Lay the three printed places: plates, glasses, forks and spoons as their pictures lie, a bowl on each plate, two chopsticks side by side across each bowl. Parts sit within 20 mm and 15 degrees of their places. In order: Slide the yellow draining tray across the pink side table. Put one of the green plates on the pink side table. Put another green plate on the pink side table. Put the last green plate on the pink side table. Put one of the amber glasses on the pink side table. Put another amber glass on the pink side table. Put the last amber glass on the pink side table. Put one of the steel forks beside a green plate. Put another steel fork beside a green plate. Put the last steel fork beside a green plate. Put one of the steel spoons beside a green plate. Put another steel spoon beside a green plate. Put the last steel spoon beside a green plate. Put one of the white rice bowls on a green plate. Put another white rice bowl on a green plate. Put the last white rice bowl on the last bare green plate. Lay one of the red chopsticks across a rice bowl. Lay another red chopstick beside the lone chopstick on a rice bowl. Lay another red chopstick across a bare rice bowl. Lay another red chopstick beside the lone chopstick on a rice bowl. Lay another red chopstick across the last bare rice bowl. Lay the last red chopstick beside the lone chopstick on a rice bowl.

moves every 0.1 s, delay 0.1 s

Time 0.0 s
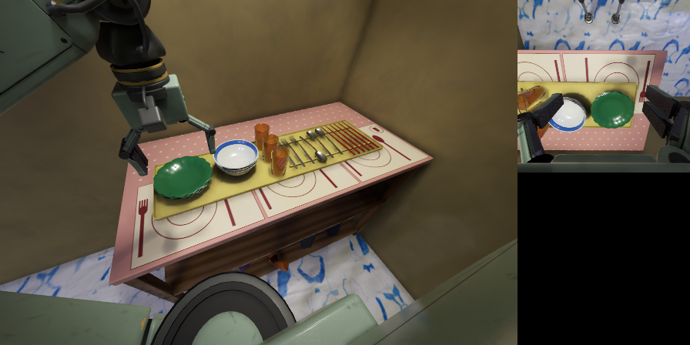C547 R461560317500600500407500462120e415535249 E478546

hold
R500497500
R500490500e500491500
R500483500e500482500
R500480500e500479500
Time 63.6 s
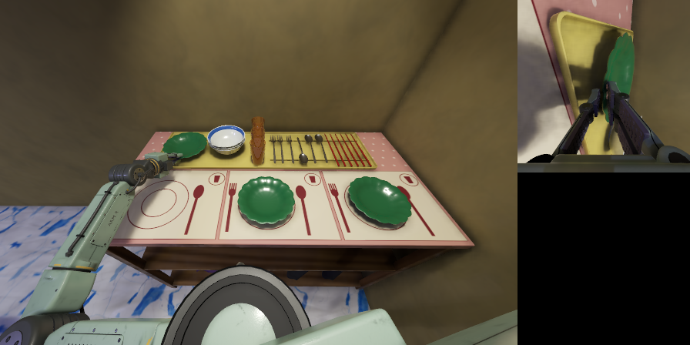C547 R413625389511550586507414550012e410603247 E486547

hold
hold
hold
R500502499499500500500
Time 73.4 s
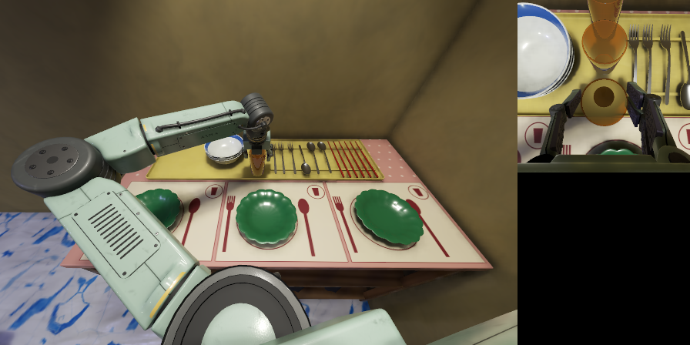C547 R500610377500591541600500499069e426553299 E486547

hold
hold
hold
R500500500500500500492
R500496500
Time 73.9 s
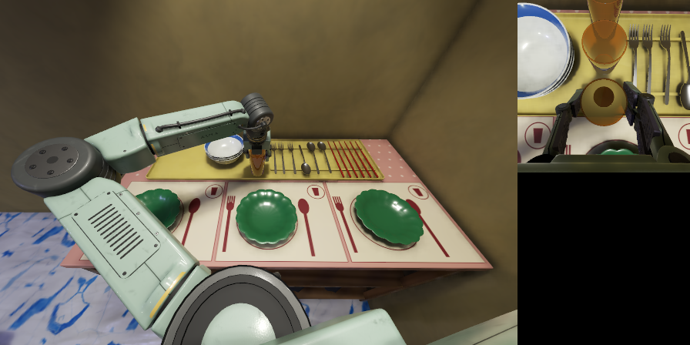C547 R500610376500591541600500499062e426553299 E486547

R500488500
R498481499
R496479498
R487483493
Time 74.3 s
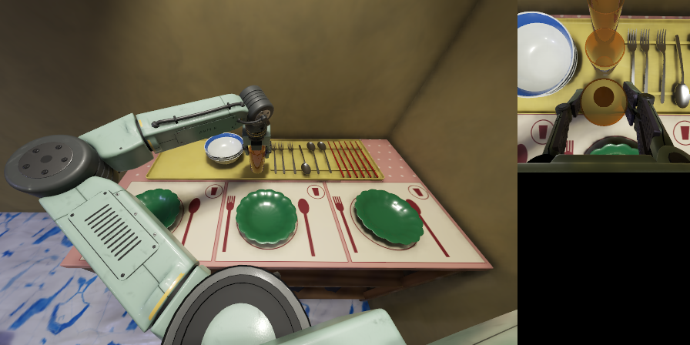C547 R499604376500591540600500499062e426551299 E486547

R473490484e483498472
R460496476e475503458
R452499472e473509450
R450500471e475512446
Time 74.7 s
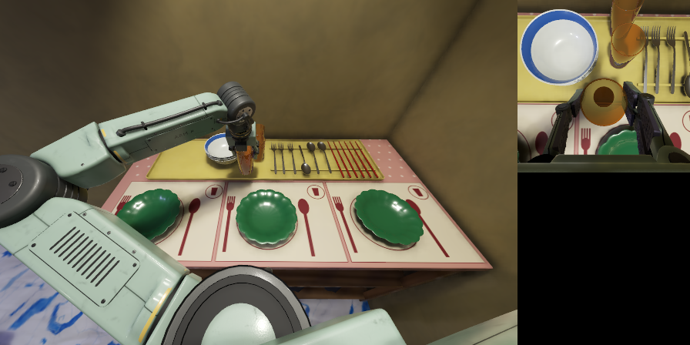C547 R486601369501591541600500499062e419551287 E486547

R450500471e480512446
R452503471e484515447
R457510474e488517452
R467516481
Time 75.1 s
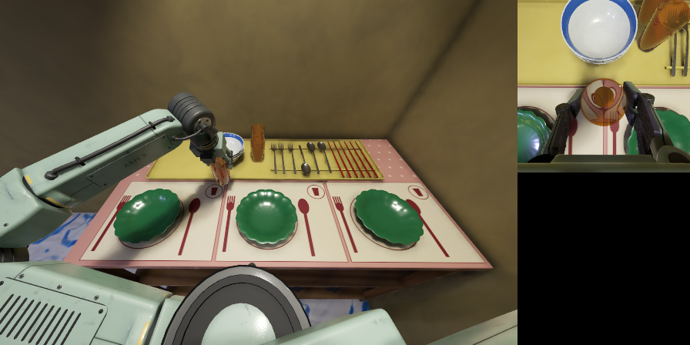C547 R465602356501591541600500499062e410557264 E486547

R484518490
R495517497
R499514500
R500508500
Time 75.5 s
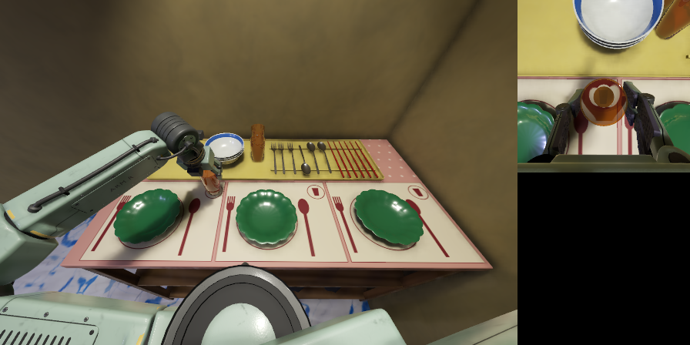C547 R458609352500591541600500499062e407564253 E486547

hold
hold
hold
R500500500500500500518
hold
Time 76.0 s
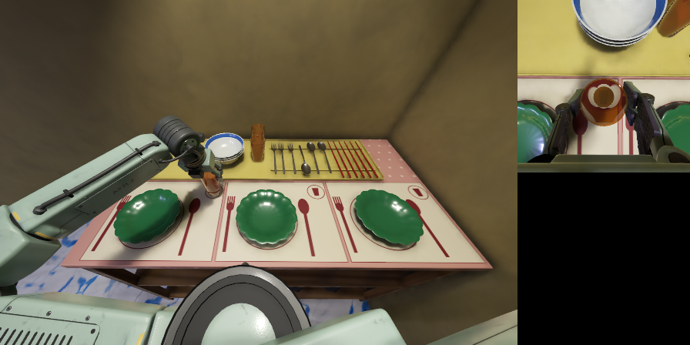C547 R458611352500591540600500499062e407565254 E486547

hold
hold
hold
hold
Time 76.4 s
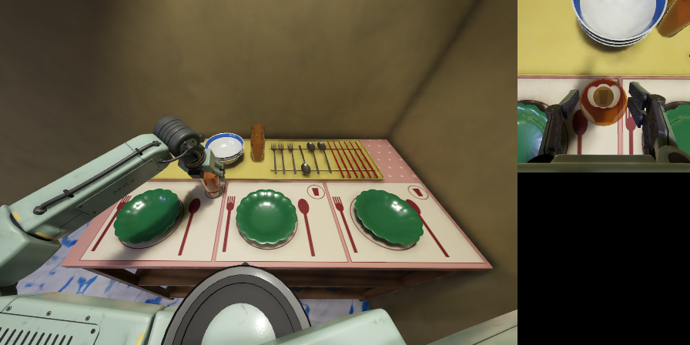C547 R458611352500591540600500499080e407565254 E486547

R500495500
R500486500
R501473501e503484502
R503460504e505477506
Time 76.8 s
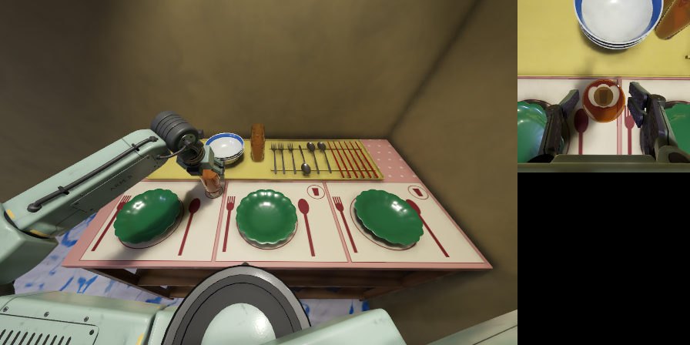C547 R458606352500591540600500500080e407564254 E486547

R512460513e507477520
R525472527e511476538
R534486538
R538496542
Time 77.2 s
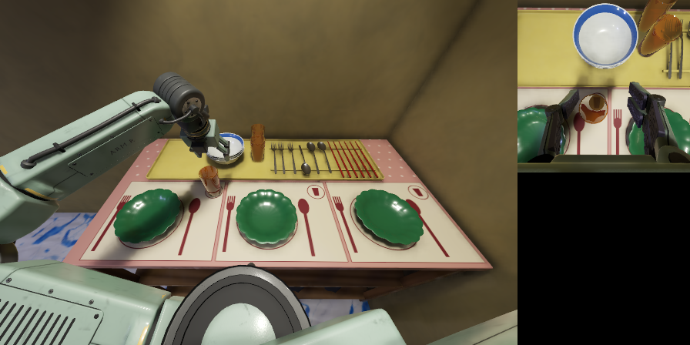C547 R466592361500592540600500499080e411553263 E486547

R539500542e521489553
R539501542e525489551
R540500544e529492552
R539501544e531496549
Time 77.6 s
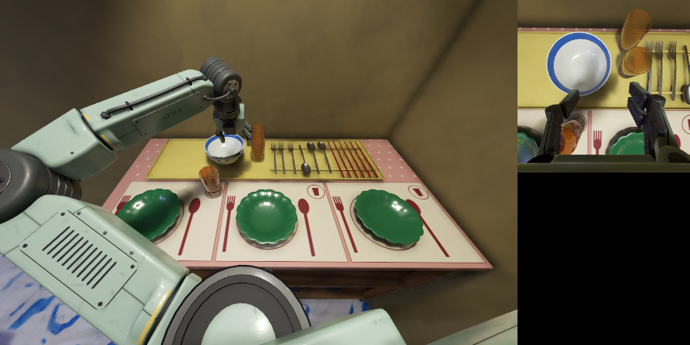C547 R483591379500592540600500499080e420548286 E486547

R537503541e531499544
R534507537e530502538
R524513527
R512518515
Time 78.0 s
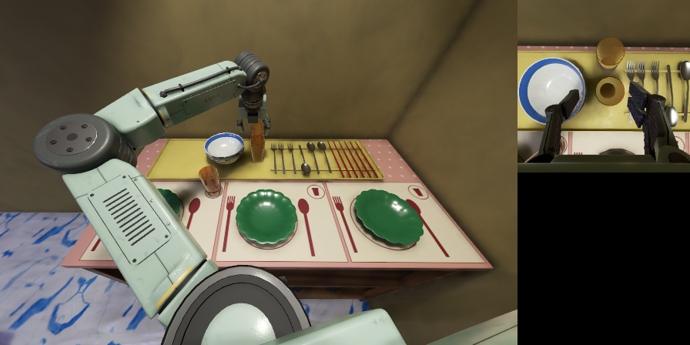C547 R498593395500592540600500499080e434546306 E486547

R503516504
R500508500
hold
hold
